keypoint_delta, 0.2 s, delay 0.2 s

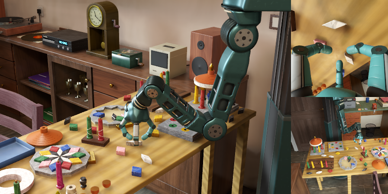R -32 725 1382, -1 100 1, 85 1 -52, 40, tips 0 -28 137, 24 14 137, -24 14 136. Base. Camera 1615, 0 37 93, 100 0 0

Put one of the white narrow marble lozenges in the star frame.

R530515443504502492499500503t500500500i500500500m500500500 B500500500
